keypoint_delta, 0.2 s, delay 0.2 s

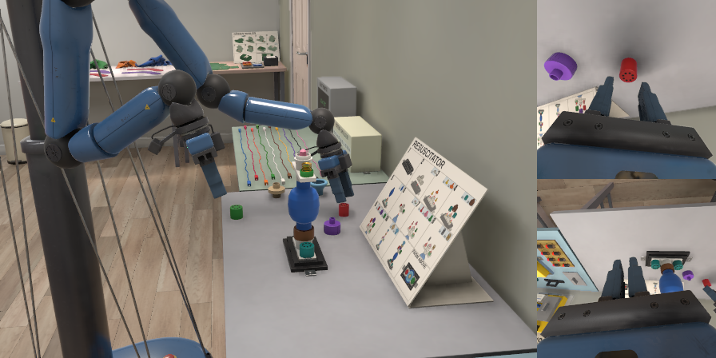R -116 391 1065, 32 94 -11, -18 17 97, 12. L 202 562 1455, 29 94 -19, 54 0 84, 42. Base. Camera 623, -1 33 94, 100 3 0

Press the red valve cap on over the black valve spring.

R500500500 L500506500501500502501500502 B500500500
